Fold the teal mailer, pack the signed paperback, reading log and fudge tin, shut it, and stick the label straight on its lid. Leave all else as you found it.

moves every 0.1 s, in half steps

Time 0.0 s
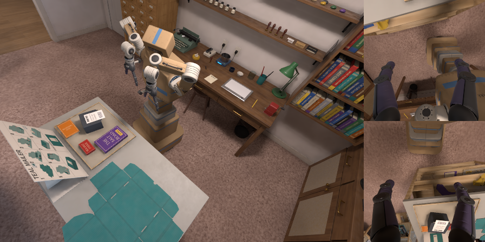C553 R436716498500600500564500424126t500426646i500574647e426649555 L478712441500600500436500576126t500575646i500426647e533648447

R500498504 L500498504
R500496504 L500494504
R500488504e500494494 L502488504e498492500
R502478504e498486492 L502478504e498482500
R502470504e498478492 L500470504e498472498
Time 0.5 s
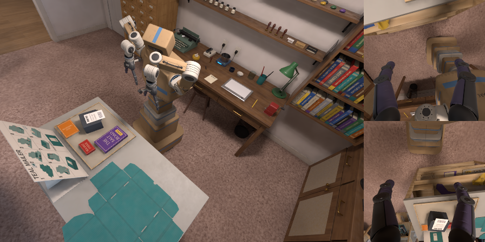C553 R436713498500600500564500423126t500426646i500574647e426647554 L478709441500600500436500576126t500575646i500426647e533646447

R500464504e500470492 L500462504e498464500
R500456502e502464492 L500454502e498458504
R502448502e510462492 L500446502e496454506
R502446504e512460494 L500446504e494454508
R500450504e508460496 L502450504e496456506
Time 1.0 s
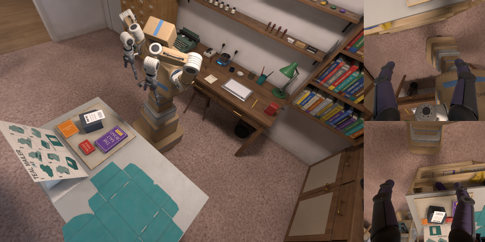C553 R436700498500600500564500424126t500426646i500574647e428637553 L478696441500600500436500577126t500575646i500426647e533634449

R500456504e502462494 L500454504e498458502
R500458504e500464494 L500458502e498460498
R500458502e502462496 L500456502e498460500
R500456504e504460496 L500454504e498458502
R500454504e504460498 L500454504e498458502
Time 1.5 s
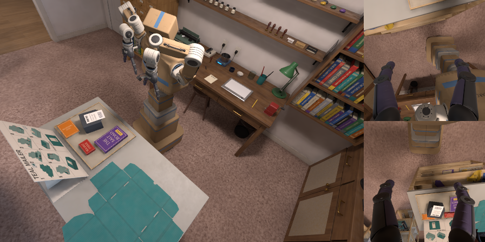C553 R436688498500600500564500424126t500426646i500574647e428626553 L478684441500600500436500576126t500575646i500426647e533622450

R500456504e502460498 L500456504e498460498
R500458504e502460498 L500456504e498460500
R502458504e500460498 L500456504e498458500
R502456504e502460498 L502456504e498458500
R500454504e504460498 L502454504e498458500
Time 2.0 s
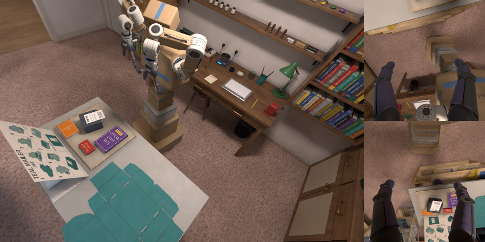C553 R436676498500600500564500423126t500426646i500574647e429615553 L478673441500600500436500576126t500575646i500426647e533610450

R500456504e504460498 L500454504e496458500
R500458504e502460498 L500456504e496458500
R500456504e502458498 L500454504e496458500
R500456504e500460498 L500456504e498460498
R502456504e502460498 L500456504e498460498
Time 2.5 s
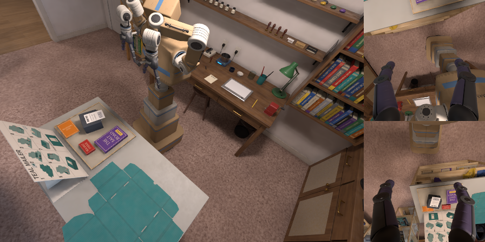C553 R436665498500600500564500423126t500426646i500574647e429603553 L478662441500600500436500576126t500575646i500426647e533599450

R502456504e502460498 L500456502e498458500
R500456504e502460498 L500454504e496458500
R500458504e500460498 L500456504e496460498
R500458504e500460498 L500458504e498460498
R500460504e496460498 L502460504e498460496
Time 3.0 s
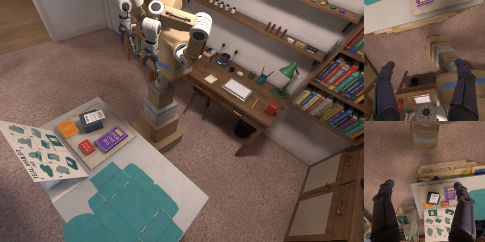C553 R436654498500600500564500423126t500426646i500574647e429592553 L478650441500600500436500576126t500575646i500426647e533587450

R500468504e488466496 L502468504e500466490
R502476504e490474496 L500476504e498474492
R500488504e496488498 L500486504e498488496
hold
R502496506
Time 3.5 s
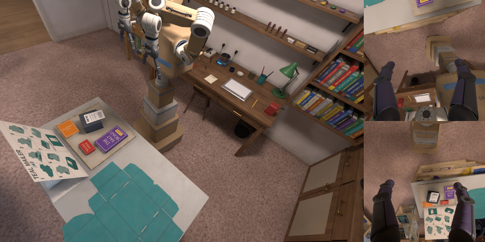C553 R436650497500600501564500424126t500426646i500574647e427586552 L478647441500600500436500577126t500575646i500426647e533582448

R502496506
hold
hold
B500501500
B501505501
B502512502
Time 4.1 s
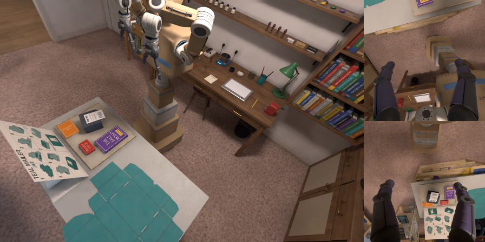C553 R436650497500600500564500424126t500426646i500574647e428586552 L479646441500600500436500576126t500575646i500426647e534582448

B504518503
B505524503
B506531504
B507537506
B508543507
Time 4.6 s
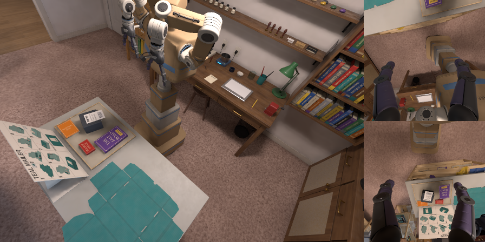C553 R444650483500600500566500425126t500426646i500574647e435586537 L487646427500600500434500575126t500575646i500426647e542582435

B509547507
B510552507
B511558508
B512562509
B512564510
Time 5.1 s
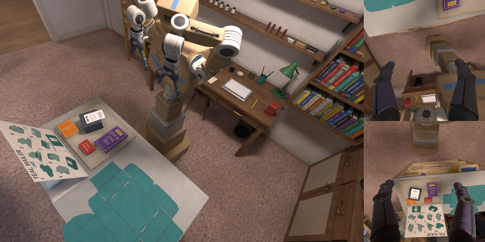C553 R461650456500600500568500427126t500426646i500574647e450586510 L506646401500600500432500573126t500575646i500426647e560582411

B513566510
B513569510
B513570511
B514571511
B514572511
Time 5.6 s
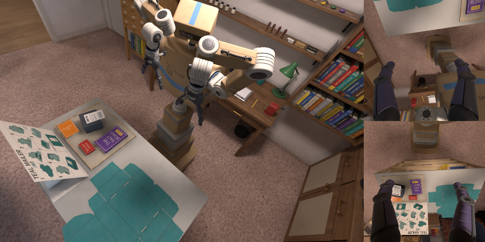C553 R483650422500600500571500429126t500426646i500574647e470586475 L530646369500600500429500571126t500575646i500426647e584582381

B513572510
B513572510
B513568510
B513565510
B512563510
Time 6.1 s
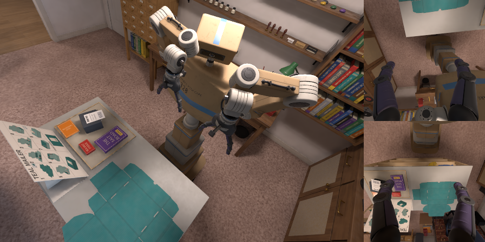C553 R507650387500600501573500432126t500426646i500574647e492586441 L556646336500600500427500568126t500575646i500426647e609582351

B511559509
B511558508
B510553508
B509547507
B508541506
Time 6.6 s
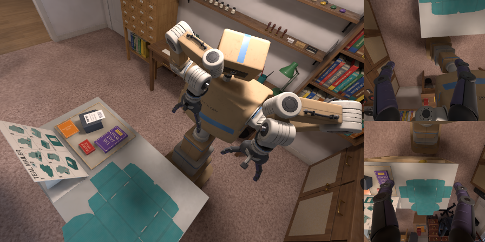C553 R528650362500600501575501434126t500426646i500574647e510586415 L578646312500600500425499566126t500575646i500426647e630582329

B507536505
B506530504
B505524504
B503518503
B502511502
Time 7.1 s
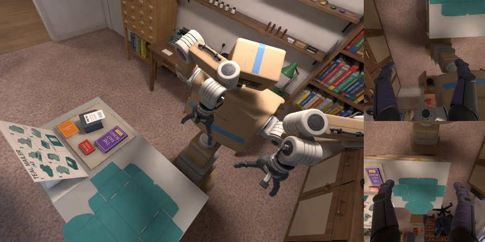C553 R537650349500600501576500436126t500426646i500574647e519586402 L588646300500600500424500564126t500575646i500426647e641582318

hold
hold
hold
hold
hold
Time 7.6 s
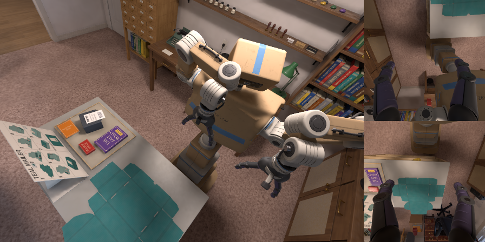C553 R538650349500600500577500436126t500426646i500574647e520586401 L589646300500600500423500564126t500575646i500426647e642582317

R470532494494496506500t500505500i500494500e462506501 L476536490506470506500t500495500i500506500e494518470
R436568487488494512500t500512500i500488500e430508507 L444572483514442512500t500488500i500512500e489542436
R420582485486492512500t500511500i500489500e428514507 L428586479516430514500t500488500i500512500
R422580485486492512500t500509499i500490499e438522499 L430584479516430516500t500490500i500511500
R426580487486492512500t500507500i500489500e440530493 L436584481516428518500t500493500i500511500
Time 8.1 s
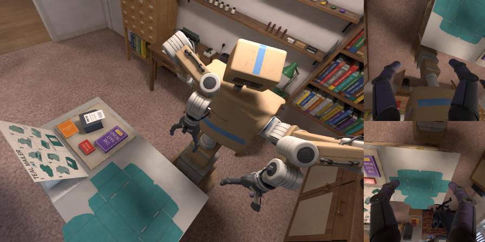C553 R522667344492599492580502440105t500438646i500560647e506589401 L575664294489599508403487522105t500561646i500440647e639593302

R430578487486492514500t500506500i500489500e444532489 L440584481514428518500t500495500i500511500
R430580489486492514500t500506500i500488500e448536489 L438584483514430518500t500495500i500511500
R426582487484492514500t500506500i500489500e450540489 L434586483516428518500t500494500i500511500
R424580487484492514500t500507500i500489500e454544487 L432584485516430516500t500493500i500511500
R424582487486492514500t500508500i500488500e456548485 L432584485514428518500t500492500i500511500
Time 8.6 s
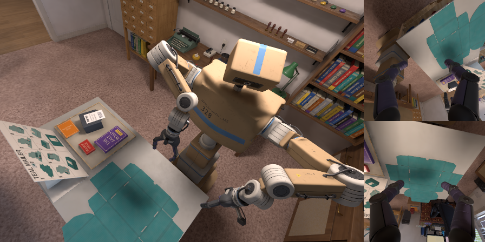C553 R503689339481596478584504446078t500449646i500543647e493599398 L558688288469595509414476456078t500551646i500457647e634610289

R426582487486492514500t500508500i500488500e458552485 L434584481512432520500t500492500i500512500
R426582489484492514500t500508500i500495500e460556487 L436584477510434524500t500492500i500506500
R424582489484492514500t500508500i500495500e450570491 L436586479508434526500t500492500i500505500
R426580487484492514500t500510500i500496500e444586495 L436584483506436524500t500492500i500504500
R424582489484492516500t500502500i500495499e442596503 L432586489506436524500t500500499i500503499
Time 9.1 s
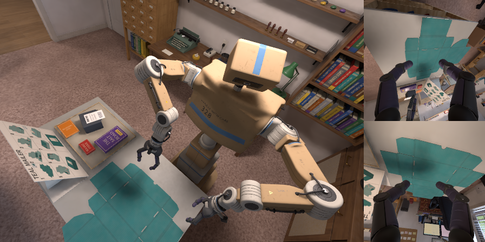C553 R483711333472589465587508451054t500462646i500532647e480616396 L540711281451587492461470413054t500539646i500467647e625628282

R424584489484492516500t500511498i500481495e444604511 L430588495506436524500t500493499i500514497
R424586489486492514500t500502499i500497499e448608519 L430586499506436524500t500495500i500501500
R426582487486492514500t500512498i500488497e456606527 L430584501506438524500
R426584489484492516500t500500501i500509502e461612539 L428586503508438524500t500497500
R424584489484492516500e471606540 L426584505508440522500e413606553
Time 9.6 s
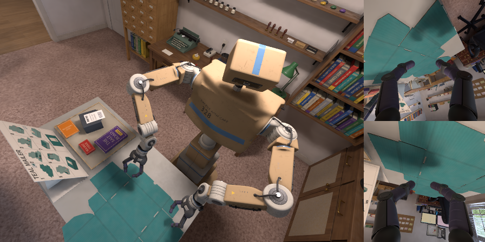C553 R463735328465580452589513457032t500472645i500521644e467643402 L521735278446577467521474406045t500533646i500471647e604651286

R424582491484492514500e486598534 L424580509506442522500e415606571
R432576491486494514500e498590526 L432576509504446520500
R456546497490496510500 L460546509502466514500
R486512502 L490512508500488506500
hold
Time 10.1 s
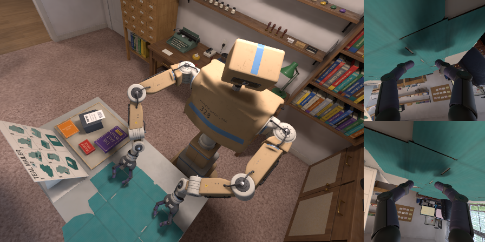C553 R448750326461572443590517459044t500469646i500530646e466660407 L507750279452572451557483419045t500531646i500470647e589669301

hold
L502498500
R500498502
hold
hold
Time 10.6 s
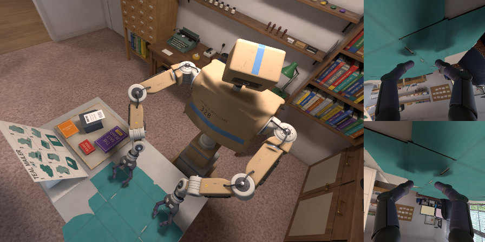C553 R448750326461572443590517459045t500469646i500530646e466660407 L507750279451572450557483419045t500531646i500470647e589669301

R504494502
hold
hold
hold
R506514498 L506514498
R508532496 L508532494
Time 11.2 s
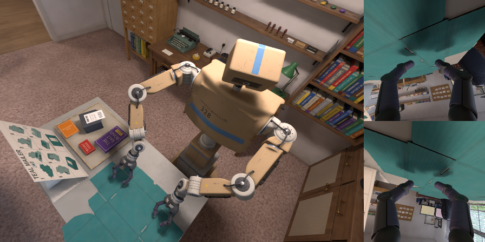C553 R449752326461572443590517459045t500469646i500530646e466661407 L507752279452572450557483419045t500531646i500470647e589670301

R508532496e516540496 L506534498500498502500
R508524502e510536504 L506524502
R518514514498502500500e504520506 L520512512
R530508524 L536510520502500498500i500497501
R542506529i500504502 L548510525502500498500i500497501
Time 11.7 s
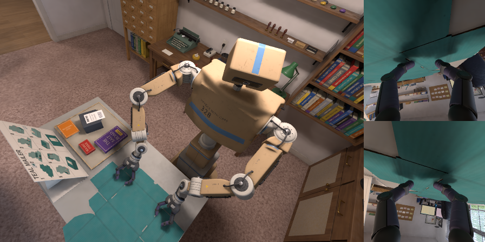C553 R452757327460571442589516458041t500469646i500527645e467667408 L510756280451571450558485420043t500531646i500471646e591673301

R548506529502500498500i500505502 L554510523i500497501
R558508533502502498500i500506502 L562510527500498498500i500497501
R564508535i500508502 L568510531i500497501
R567508537502500498500 L572510531500498496500
R568506535500502498500i500508502e504512500 L574510531e530502482
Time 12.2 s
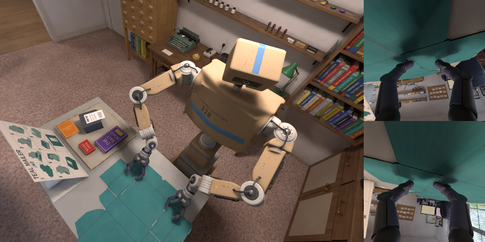C553 R466757335461571442589514456042t500469646i500527646e466669412 L524757288450571450560487421046t500531646i500469647e601673294

R570506535i500509502e508516496 L572510533500500496500
R570506535502502500500e510518494 L570510533500500498500
R569506537i500509502 L570510533500498498500
R569506537502500500500i500510502 L572510533500498496500i500498501
R569506537502500498500 L572510533500498496500
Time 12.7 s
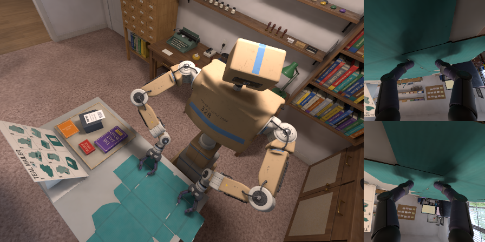C553 R483757343460571442588512454043t500469646i500528646e467673412 L541757296450571450562490422045t500531646i500470646e609673290

R568506535502500498500i500510502 L568510531
R558506529502500500500 L558510527500500496500
R544504523502500500500i500510501 L546506521500500496500i500497501
R522482512502502500500 L528484506500500496500
R494462502500502500500i500510501 L510464486500498498500i500496501
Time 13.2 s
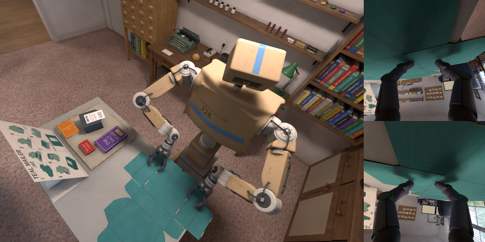C553 R495756350461572443587510453049t500469646i500534648e470679414 L553756302451572451563491423046t500531646i500469647e614673288

R450464487498502498500i500503500 L495464448i500499500
R420482477498502498500i500495499 L489482420500498502500i500501499
R404492469498504498500i500493499 L483492404502496502500i500502499
R402494469498504498500i500494499 L483496402502496502500e510460486
R404494473498502498500 L485496404502496502500e520476488
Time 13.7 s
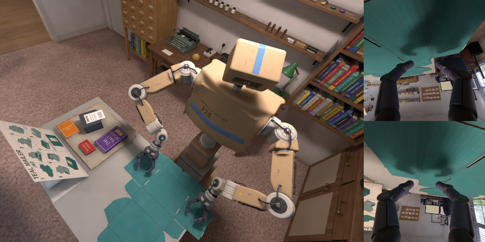C553 R475751343460572443586508450047t500469646i500532647e463672420 L550752281452572450566492425045t500531646i500469646e621664284

R406496473498502498500 L485494406502498502500e520492494
R406496473498504498500 L487496406502498502500
R410494473498504498500 L485496410502496504500
R444496485498502498500 L493496444
R484496498 L498496484
